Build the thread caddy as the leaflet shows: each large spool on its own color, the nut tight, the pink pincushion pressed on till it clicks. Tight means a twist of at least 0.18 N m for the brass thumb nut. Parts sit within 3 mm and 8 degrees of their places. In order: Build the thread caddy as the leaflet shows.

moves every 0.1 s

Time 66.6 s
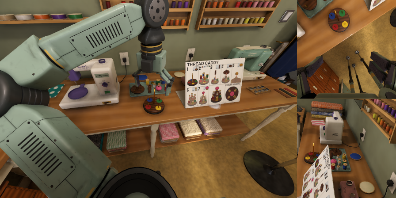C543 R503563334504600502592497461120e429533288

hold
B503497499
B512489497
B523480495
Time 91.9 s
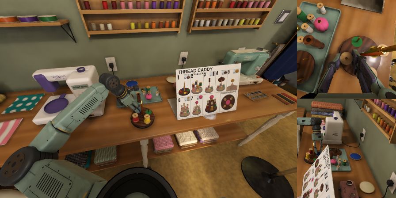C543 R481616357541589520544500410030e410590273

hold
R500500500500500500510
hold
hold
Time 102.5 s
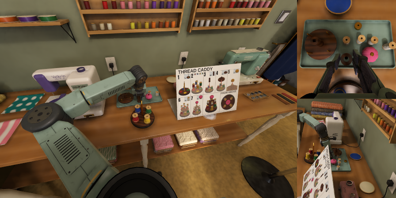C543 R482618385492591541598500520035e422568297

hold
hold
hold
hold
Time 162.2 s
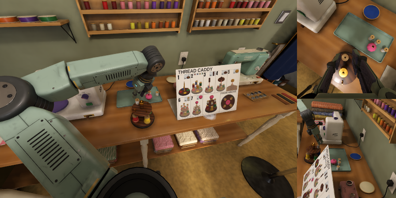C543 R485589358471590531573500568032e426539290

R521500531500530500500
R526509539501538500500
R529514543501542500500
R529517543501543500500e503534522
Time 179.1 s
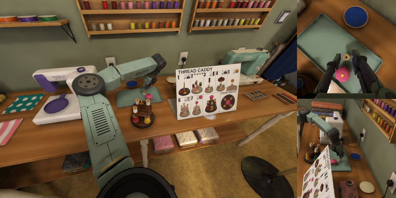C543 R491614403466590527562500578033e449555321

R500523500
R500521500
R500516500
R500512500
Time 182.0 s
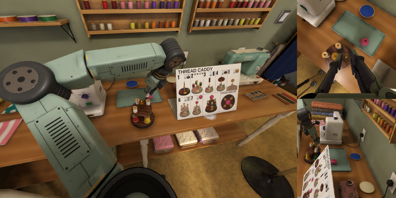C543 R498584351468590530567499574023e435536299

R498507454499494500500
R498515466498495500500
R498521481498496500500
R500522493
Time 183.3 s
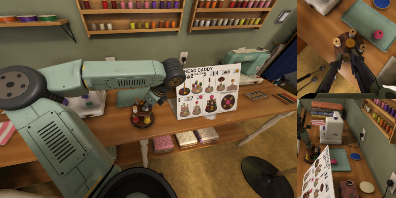C543 R497594339466590527562500578023e432537295

R501513500
R500513500
R500510500
hold
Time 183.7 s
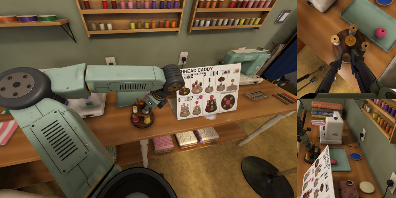C543 R497600339466590527562500578023e432538297

hold
R500500500
hold
R500500500500500500510
R500500500500500500509
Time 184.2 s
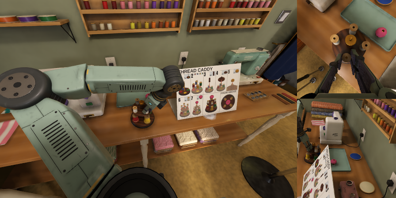C543 R497600339466590527562500578026e432538297

hold
hold
hold
hold
R500485500
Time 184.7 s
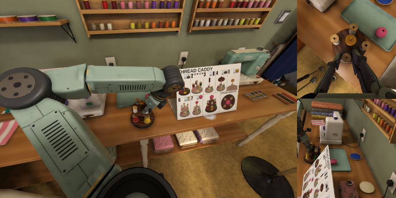C543 R497599339466590527562500578032e432538297

R500470501500501500500e500492495
R501468506500503500503e501493497
R504474516500506500510e503496501
R508481535500514500500e506503509
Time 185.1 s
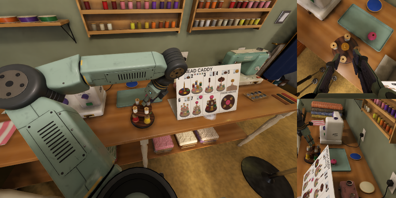C543 R498588343468590529566500575036e433536296

R511489551500522500515e506511515
R509500560500527500500e502520517
R505511562501529500512
R500523561501530500500
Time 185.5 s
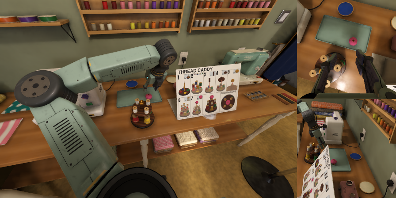C543 R501588370482591538591501541057e434543303

R497532558501531500500
R495539551501528499500
R495542541501523499500
R497538524501514500500
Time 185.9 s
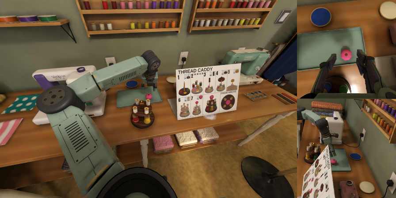C543 R499604390498591541600500505058e432558307

R498532509
R500518501
R500507500
hold
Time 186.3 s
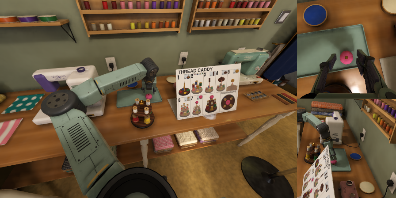C543 R499611391499591542600500503058e431563308

hold
R500510499
R500520499
R500523500
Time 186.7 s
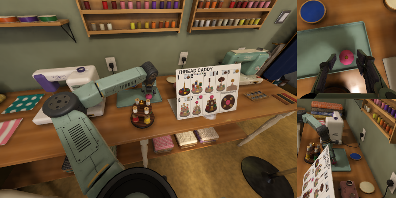C543 R499617391499591542600500503058e431565307

R500520500
R500517500
R500512500
R500506500
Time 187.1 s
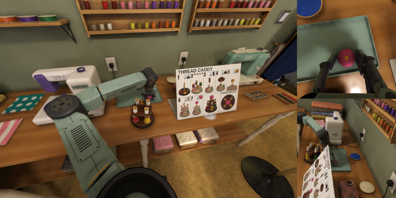C543 R499623391499591542600500503058e430568308

hold
R500500500
R500500500500500500460
R500500500500500500460
R500500500500500500460
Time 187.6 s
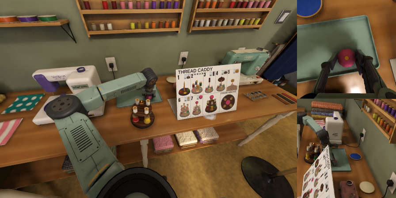C543 R499623391499591542600500503053e430569308

R500500500500500500460
R500500500500500500490
R500500500500500500490
R500500500500500500490
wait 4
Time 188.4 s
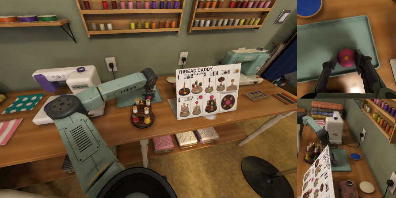C543 R499623391499591542600500503048e430569308

R500485500
R499469498
R498460491
R496458483
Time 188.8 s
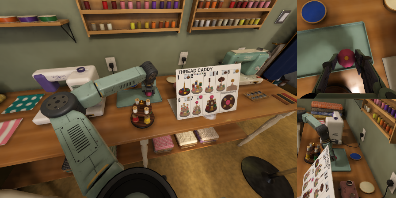C543 R499614390499591542600500503048e430563306

R493456471
R490453460
R489454453e482483470
R488457451e483484468
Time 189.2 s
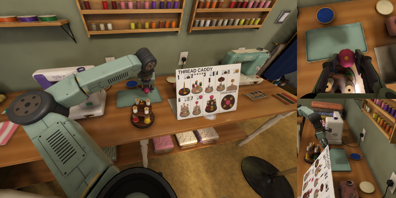C543 R495593374499590543600500503048e424554296

R488461449
R489466449499500500500
R491480456
R493493466
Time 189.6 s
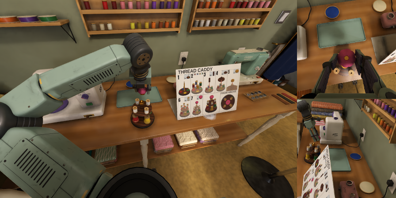C543 R491579355499590543600500503048e417549281

R496509481
R499519493
R500515499
hold
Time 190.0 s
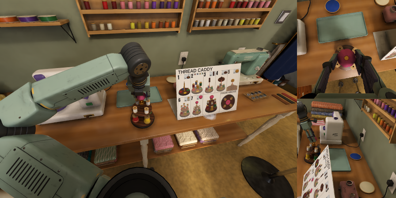C543 R490583347499591542600500503048e415551277

R500500499
hold
R500501500
hold
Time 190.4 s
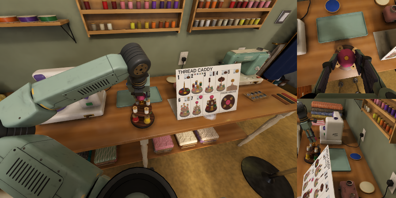C543 R490584347499591542600500503048e415552277

R500502500
R500504500
R500506500
R500507500
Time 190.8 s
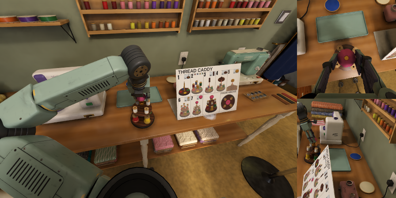C543 R490586347499591542600500503048e415552277

R500507500
R500507500
R500507500
R500510500
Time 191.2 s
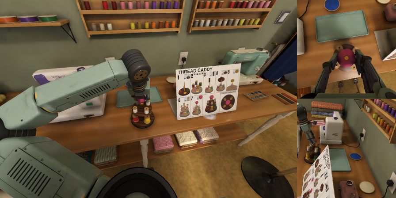C543 R490588348499590543600500503048e414553277

R499512500
R499512500
hold
hold
R499509500
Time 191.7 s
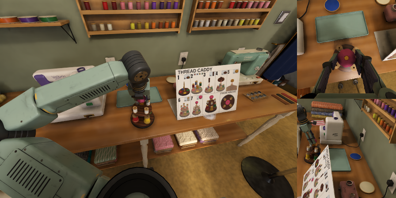C543 R490588348499590544600500503048e414554277

R499506500
R499502500
R499499500
hold
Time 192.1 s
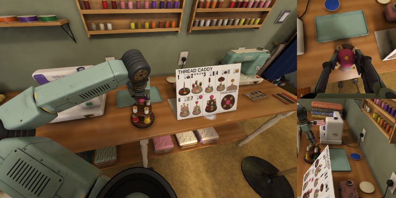C543 R490587347499590543600500503048e414553277

hold
R499499500499500500510
hold
hold
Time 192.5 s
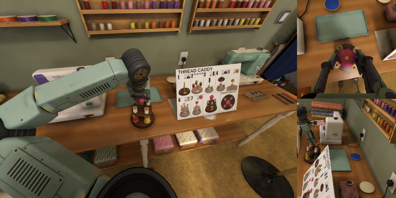C543 R490587347499591542600500503056e414553277

hold
hold
hold
R500488500500500500509
R500475499500500500527e503492502
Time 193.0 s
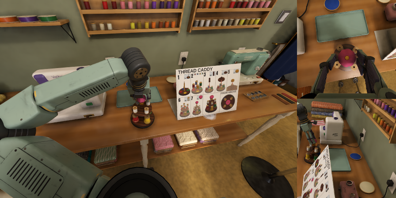C543 R490587347499591542600500503058e415552277

R501463496
R501457491500500500540
R501458482500500500537
R501463475500500500539
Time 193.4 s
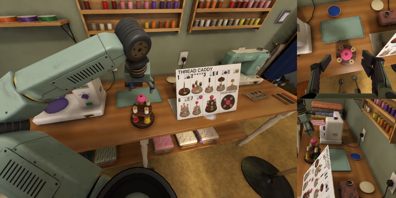C543 R490568343499591542600500502090e417545276

R501474476
R501484481
R500493489
R500498497
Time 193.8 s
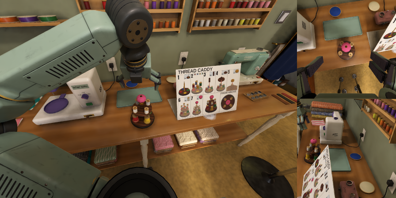C543 R490560335499591543600500502119e417541272

hold
hold
hold
hold
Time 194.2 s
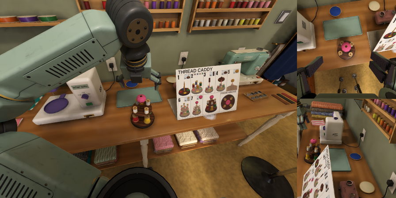C543 R490560335499591542600500503120e417541272

hold
hold
hold
hold
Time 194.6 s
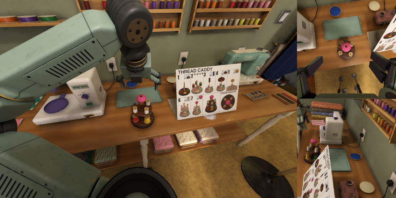C543 R490560335499591542600500503120e417541272

hold
hold
hold
hold
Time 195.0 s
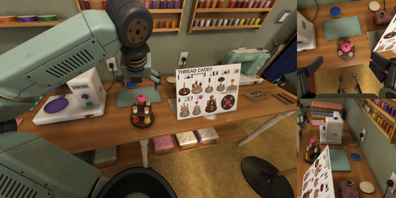C543 R490560335499591542600500503120e417541272

done
